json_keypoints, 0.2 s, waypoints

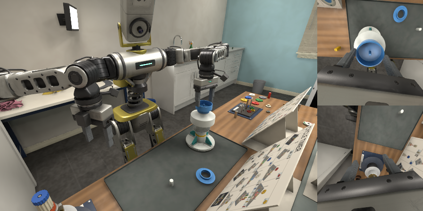R 311 -344 274, 0 0 -100, 89 45 0, 70. L 358 158 257, 4 -2 -100, -18 -98 1, 78. Base. Camera 728 -448 578, -69 58 -44, 66 75 -3
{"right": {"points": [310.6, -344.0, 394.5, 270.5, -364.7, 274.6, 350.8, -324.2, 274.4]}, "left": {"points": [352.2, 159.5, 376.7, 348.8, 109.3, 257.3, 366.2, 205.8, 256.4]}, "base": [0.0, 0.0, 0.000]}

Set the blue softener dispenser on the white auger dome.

{"right": {"points": [311.2, -344.7, 394.8, 270.4, -365.1, 275.1, 350.7, -324.5, 274.6]}, "left": {"points": [352.3, 159.7, 375.8, 347.4, 101.4, 256.4, 367.7, 213.7, 255.3]}, "base": [-0.6, -0.1, 0.000]}
